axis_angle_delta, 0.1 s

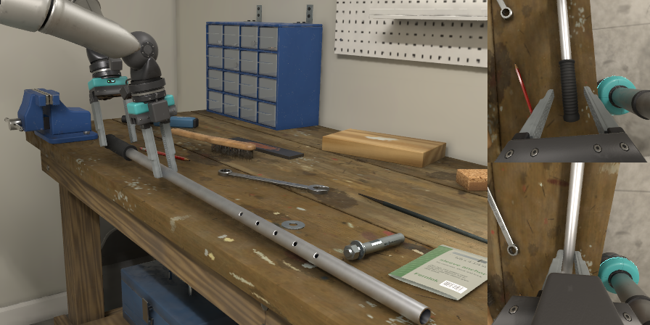R 544 31 37, 18 4 -98, -70 -70 -16, 22. L 381 195 53, 24 -23 -94, -70 -71 -1, 60. Camera 895 -1005 332, -18 95 -25, 98 19 1

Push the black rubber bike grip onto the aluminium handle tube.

right position: 0.0 0.0 -0.1; rotation: 0.89 0.11 0.44 0.1; gripper: 0.0
left position: -0.8 0.7 4.0; rotation: -0.99 -0.10 0.04 0.4
